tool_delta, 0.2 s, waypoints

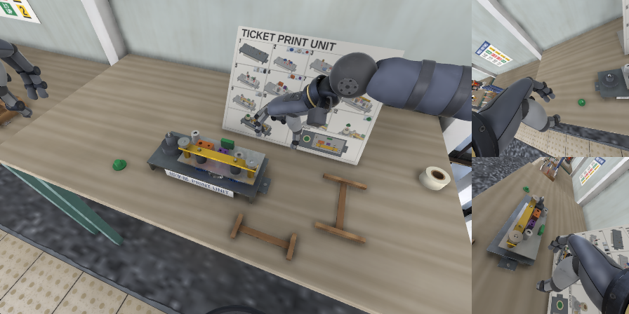R 98 406 397, -1 100 1, -84 -1 54, 75, tips 15 2 125, 24 92 125, 6 92 125, -10 40 66, -21 39 59. L -362 242 331, 0 100 0, 18 0 -98, 36, tips 15 -21 124, 24 -72 125, 6 -72 125, -10 -40 66, -21 -39 60. Base. Head 0 50. Camera 1374, -1 77 64, 100 1 0

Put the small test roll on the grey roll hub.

R478451505500501495501t500500500i500500500m500500500r500501499l500500500 L500500500500500500499t500500500i500500500m500500500r500500499l500500500 B500500500
